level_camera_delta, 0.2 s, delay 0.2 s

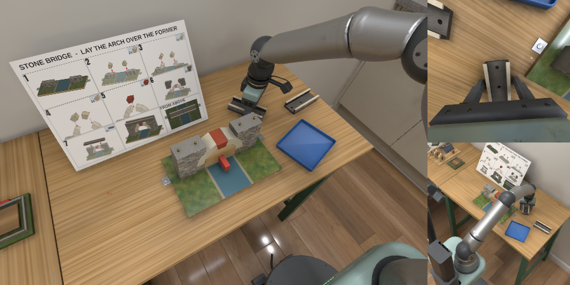R 147 583 537, 0 100 0, -46 0 -89, 66. Camera 598, 3 82 56, 100 -3 0

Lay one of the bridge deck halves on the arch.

R500499500500500500460
